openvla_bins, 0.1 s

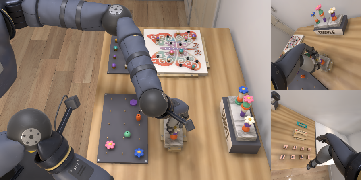R -80 223 677, 0 68 73, 91 31 -28, 96, tips 15 -12 123, 21 106 124, 4 106 125, -13 107 122, -28 104 102. L 126 116 1016, 0 68 73, -65 55 -52, 24, tips 15 -26 124, 24 -65 125, 6 -65 126, -10 -40 64, -21 -39 59. Camera 890, 0 -68 -73

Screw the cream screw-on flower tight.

128 128 128 128 128 128 255 128 128 128 128 128 128 128 128 128 128 128 128 128 128 128 128 128 128 128 151 152 24 128 128 128 128 128 128 128 128 128 128 128 127 128 128 127
